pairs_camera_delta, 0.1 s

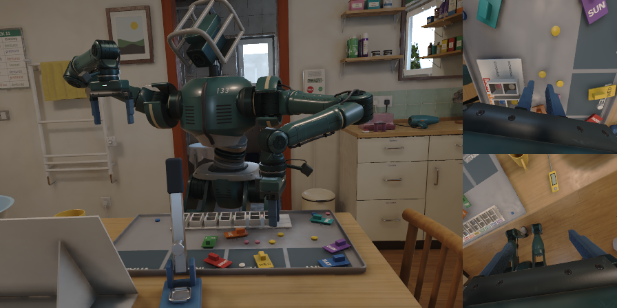R -365 -105 1041, 5 98 19, -95 -1 30, 110. L 112 171 875, 5 98 20, -30 20 -93, 24. Base. Camera 1191, -5 -98 -19

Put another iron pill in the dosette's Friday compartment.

R: position x=+0 y=+0 z=+0 | L: position x=+15 y=+16 z=-3 rotation rx=-0.4 ry=+0.7 rz=+0.0 | base forward=+0 left=+0 turn_left=+0.0
